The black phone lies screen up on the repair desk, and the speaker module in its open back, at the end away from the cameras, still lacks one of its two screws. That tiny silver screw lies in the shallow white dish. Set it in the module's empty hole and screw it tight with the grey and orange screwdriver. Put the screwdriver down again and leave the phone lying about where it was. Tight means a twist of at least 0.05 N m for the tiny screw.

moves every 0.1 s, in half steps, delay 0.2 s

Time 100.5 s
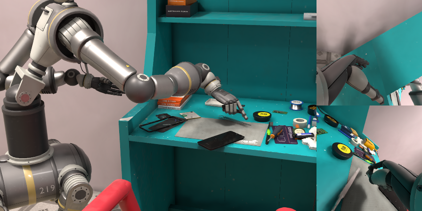C519 R565655651517597485572477434000t528566579i524590604m505534553r492532549l481532546e484614617 L456643724573496432437457435081t513510603i518411604m503411605r489410602l476412586e331637733

Re487538514
Re488536515
hold
hold
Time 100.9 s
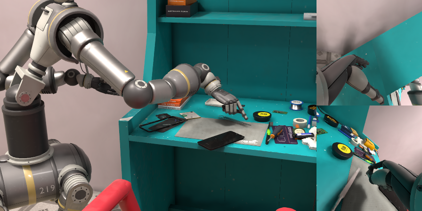C519 R565655651517597485572478434000t528566579i524590604m505534553r492532549l481532546e482619619 L456643724573496432437457435081t513510603i518411604m503411605r489410602l476412586e331637733

hold
R499500498500502500500
R496496493507506501500
R491492487518510500500
R485486474530518498500
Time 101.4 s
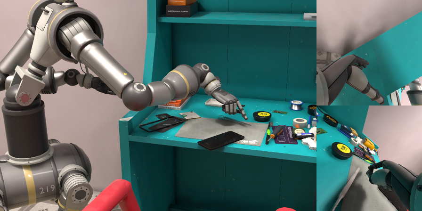C519 R565655651516598485571478433000t528566579i524590604m505534553r492532549l481532546e481622620 L456643724573496432437457435081t513510603i518411604m503411605r489410602l476412586e331636733

R477482464541526497500
R475478459548530498500
R473476456551532499500e454492458
R473478456553532498500
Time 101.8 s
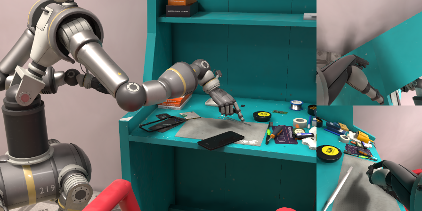C519 R561652645518598508559496420000t528566579i524590604m505534553r492532549l481532546e477620614 L456643724573496432437457435081t513510603i518411604m503411605r489410602l476412586e331637733

R471480456553532498500
R471480456552534496500
R470480455552534496500
R466482450553532498500
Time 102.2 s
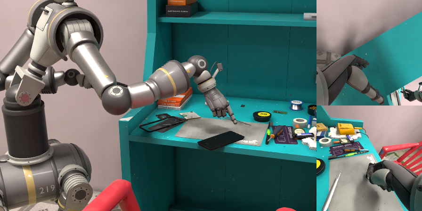C519 R554646636528586544536533413000t528566579i524590604m505534553r492532549l481532546e463621605 L456643724573496432437457435081t513510603i518411604m503411605r489410602l476412586e331637733

R459486442553532498500
R452494433553534498500
R446498425552534496500
R443502419552532496500
